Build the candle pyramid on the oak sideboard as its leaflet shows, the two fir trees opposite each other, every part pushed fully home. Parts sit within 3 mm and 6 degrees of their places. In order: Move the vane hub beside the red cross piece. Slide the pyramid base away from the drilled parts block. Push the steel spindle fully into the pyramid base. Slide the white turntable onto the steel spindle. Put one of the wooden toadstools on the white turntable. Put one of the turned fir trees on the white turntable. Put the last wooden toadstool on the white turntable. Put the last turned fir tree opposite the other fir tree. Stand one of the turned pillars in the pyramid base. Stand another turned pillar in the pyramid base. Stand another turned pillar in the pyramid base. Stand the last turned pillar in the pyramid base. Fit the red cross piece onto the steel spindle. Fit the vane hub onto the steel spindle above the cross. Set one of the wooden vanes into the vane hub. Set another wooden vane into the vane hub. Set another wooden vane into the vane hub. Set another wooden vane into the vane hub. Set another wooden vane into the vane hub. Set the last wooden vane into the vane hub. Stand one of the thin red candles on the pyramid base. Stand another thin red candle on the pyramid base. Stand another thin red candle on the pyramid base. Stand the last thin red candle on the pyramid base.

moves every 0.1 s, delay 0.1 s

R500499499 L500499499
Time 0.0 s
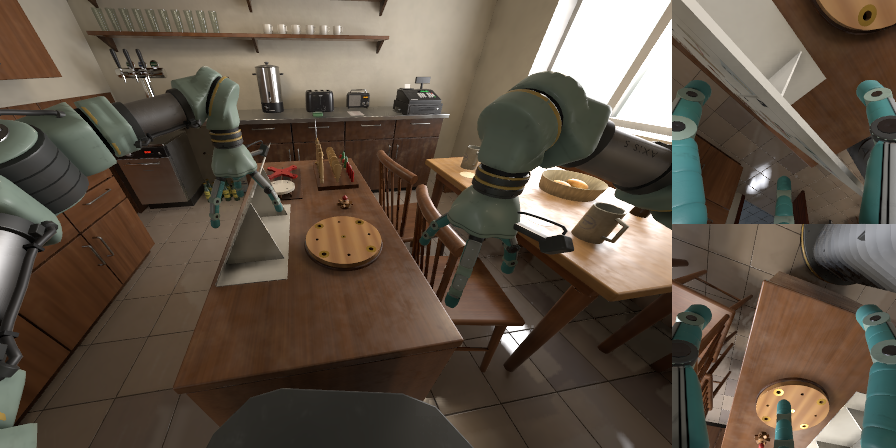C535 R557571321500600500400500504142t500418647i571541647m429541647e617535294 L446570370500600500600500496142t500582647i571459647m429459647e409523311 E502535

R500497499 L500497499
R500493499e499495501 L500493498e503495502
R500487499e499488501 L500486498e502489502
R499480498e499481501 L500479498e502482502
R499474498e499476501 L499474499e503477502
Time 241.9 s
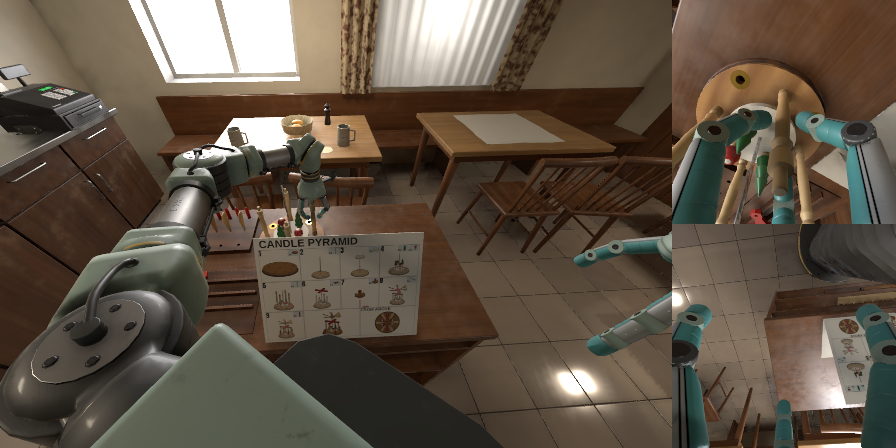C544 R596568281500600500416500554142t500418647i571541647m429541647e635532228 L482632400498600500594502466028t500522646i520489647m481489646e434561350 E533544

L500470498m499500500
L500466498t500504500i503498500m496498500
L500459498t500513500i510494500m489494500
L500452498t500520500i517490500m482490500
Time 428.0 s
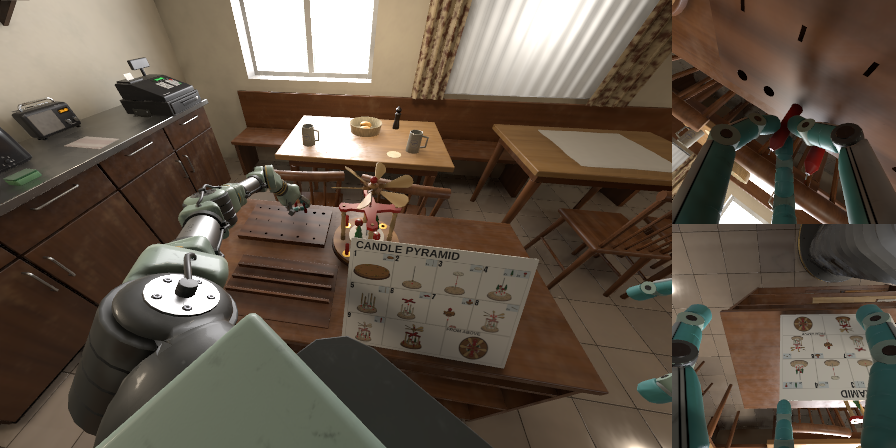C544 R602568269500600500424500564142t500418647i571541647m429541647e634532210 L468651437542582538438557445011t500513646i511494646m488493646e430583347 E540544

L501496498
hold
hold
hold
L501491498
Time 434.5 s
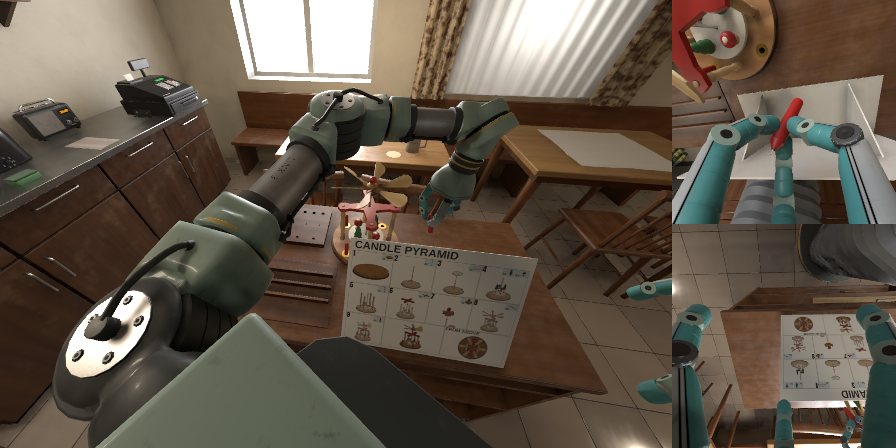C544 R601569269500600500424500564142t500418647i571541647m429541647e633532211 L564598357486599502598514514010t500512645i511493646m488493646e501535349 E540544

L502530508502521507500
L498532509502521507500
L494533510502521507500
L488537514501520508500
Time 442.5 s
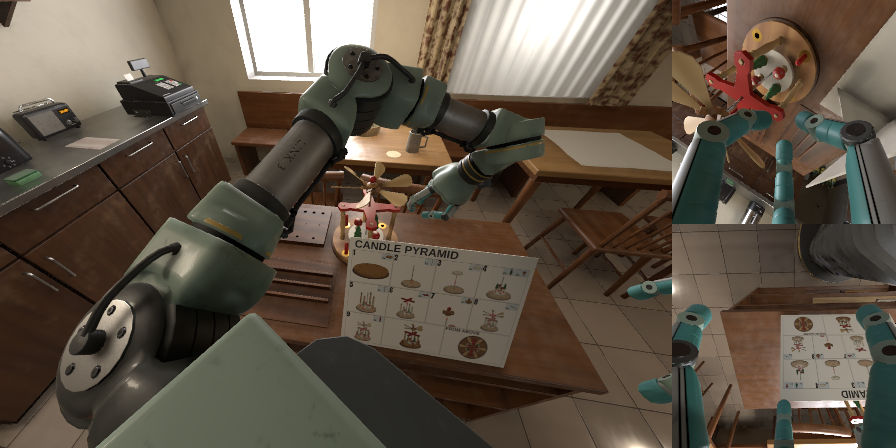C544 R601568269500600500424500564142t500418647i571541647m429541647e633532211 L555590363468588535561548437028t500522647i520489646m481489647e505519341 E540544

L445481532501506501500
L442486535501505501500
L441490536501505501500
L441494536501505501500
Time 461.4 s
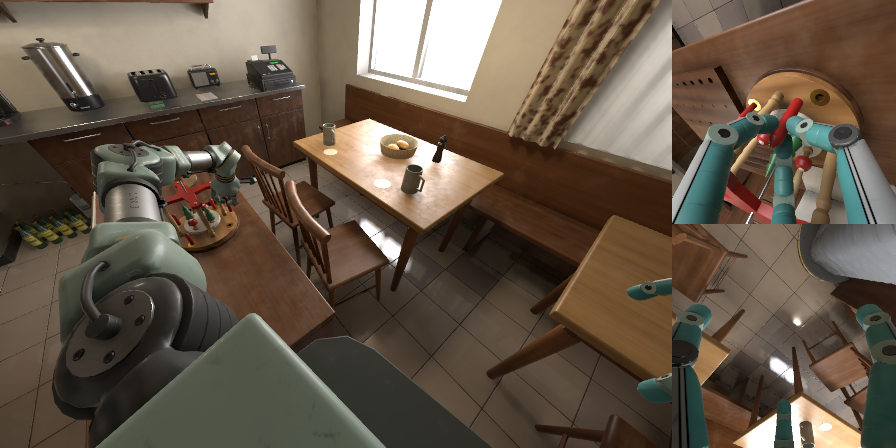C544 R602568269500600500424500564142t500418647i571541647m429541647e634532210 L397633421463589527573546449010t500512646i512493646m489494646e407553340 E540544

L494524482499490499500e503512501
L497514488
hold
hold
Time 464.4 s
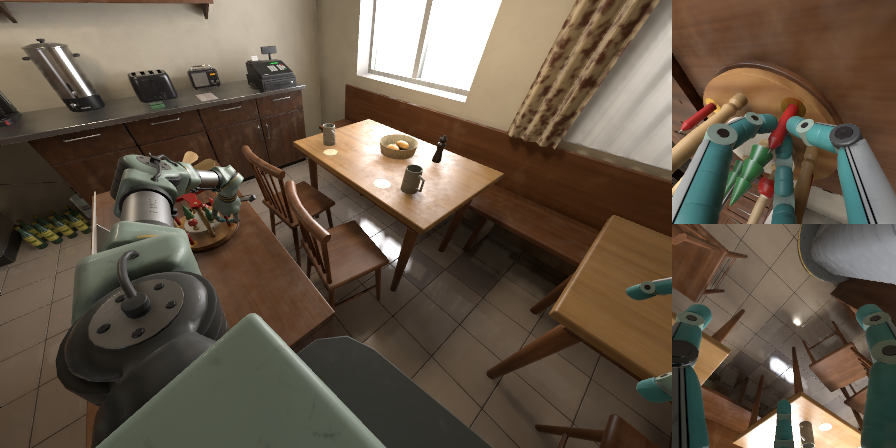C544 R602568269500600500424500564142t500418647i571541647m429541647e634532211 L394649415461590522578544457012t500512646i514492647m488493646e410560342 E540544

Lt500505500i503498500m497498500
Lt500508501i506497500m494496500
Lt500507501i504498500m494497500
Lt500505501
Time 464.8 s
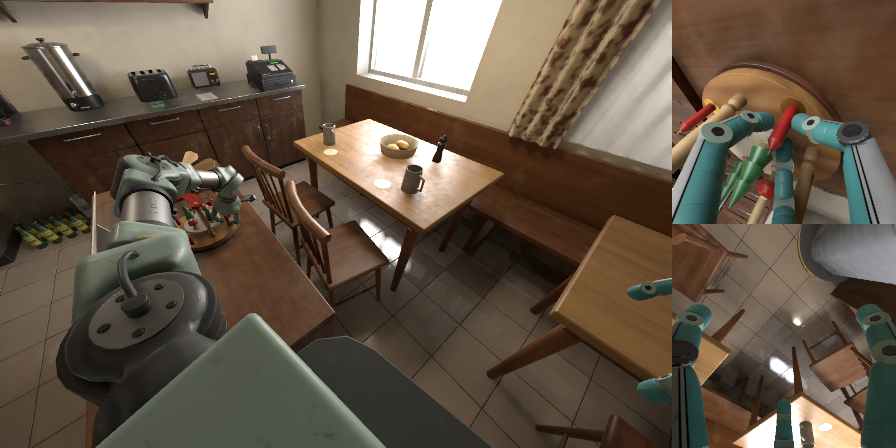C544 R602568269500600500424500564142t500418647i571541647m429541647e634532210 L394650415461590522578544456023t500519646i518489646m484491646e410560342 E540544

L500498499i501499500
Lt500501500m499499500
Lt500501500
R500499498
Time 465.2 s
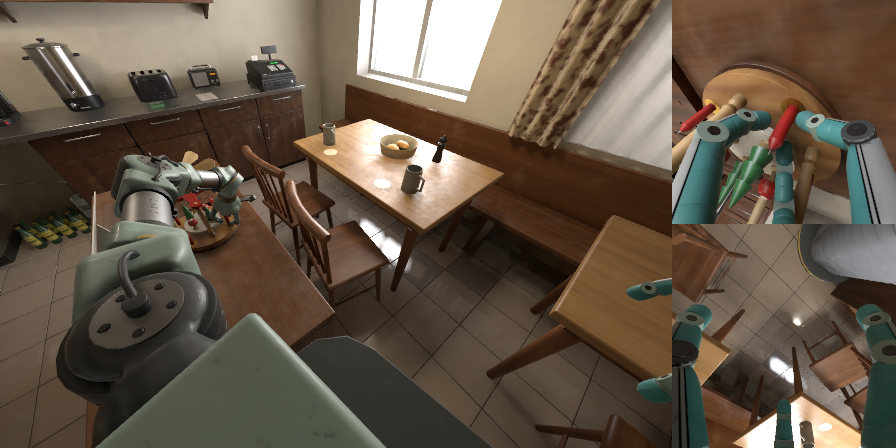C544 R602568269500600500424500564142t500418647i571541647m429541647e634532210 L394650415461590522578544456029t500522647i519488647m480489646e410560342 E540544

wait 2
L505488495
L511479491t500504500i504498500m496498500
L521473482t500505500i505498500m495497500
L530472473i504498500
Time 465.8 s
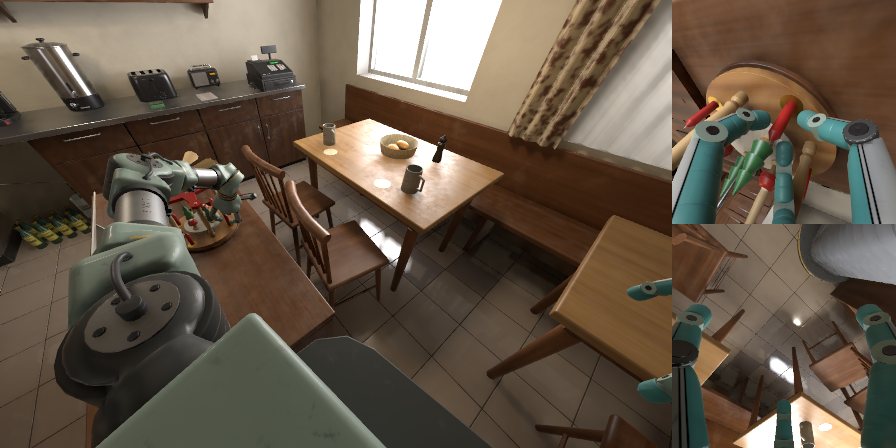C544 R602568269500600500424500564142t500418647i571541647m429541647e634532210 L396646414461590522578544456033t500525647i521487647m479488646e408558340 E540544

L538473465
L541474462
L542475461
L542475461
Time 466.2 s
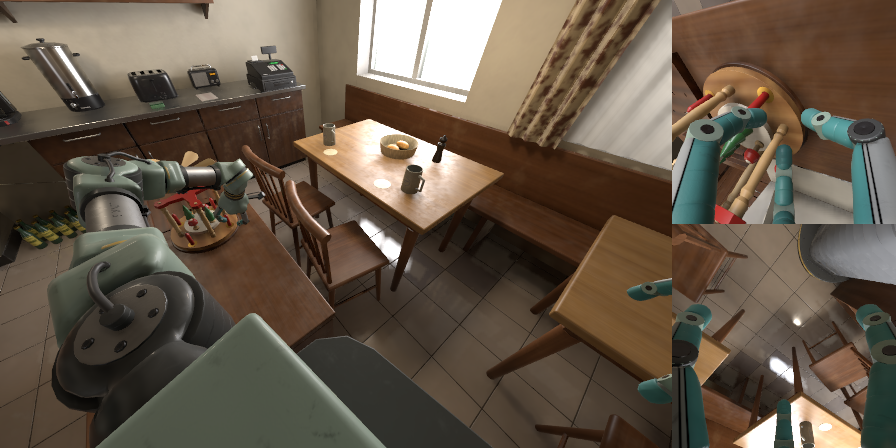C544 R602568269500600500424500564142t500418647i571541647m429541647e634532210 L409637402461590522578544456040t500528647i524486647m475486646e400556334 E540544

L541476462
L538477465
L531482470
L523486477
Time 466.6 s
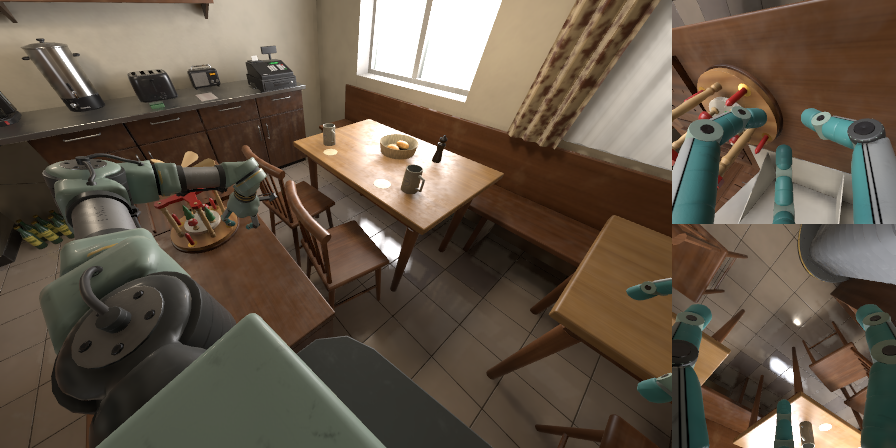C544 R602568269500600500424500564142t500418647i571541647m429541647e634532210 L423629390461590522578544456040t500528647i524486647m475486646e396555330 E540544

L513492487
L506495494
hold
hold
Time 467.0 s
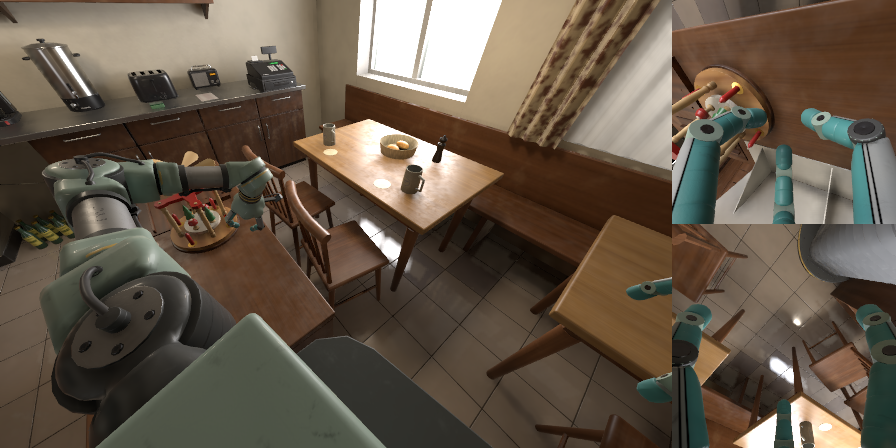C544 R602568269500600500424500564142t500418647i571541647m429541647e634532211 L428626385461590522578544456040t500528647i524486647m475486646e396555331 E540544

hold
hold
hold
hold
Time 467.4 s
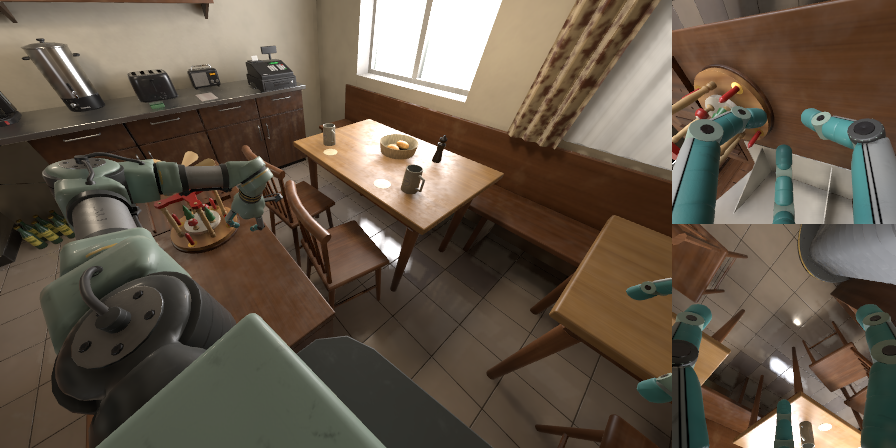C544 R602568269500600500424500564142t500418647i571541647m429541647e634532211 L428626385461590522578544456040t500528647i524486647m475486646e397555331 E540544

hold
hold
hold
hold
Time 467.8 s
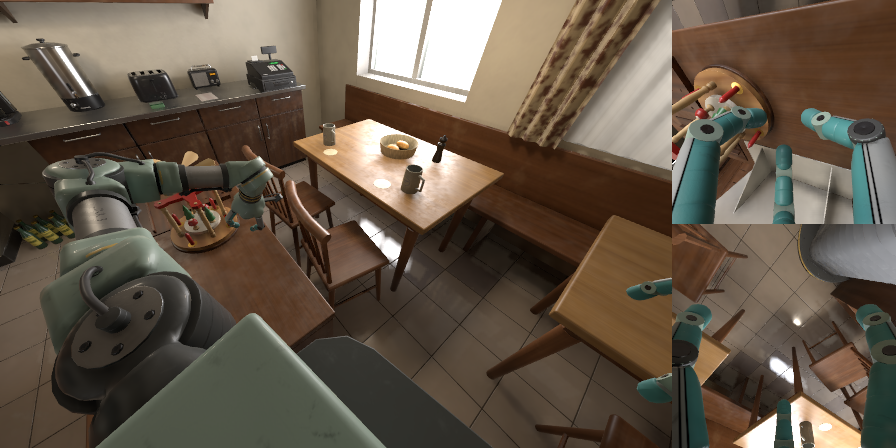C544 R602568269500600500424500564142t500418647i571541647m429541647e634532211 L428626385461590522578544456040t500528647i524486647m475486646e397555331 E540544

done
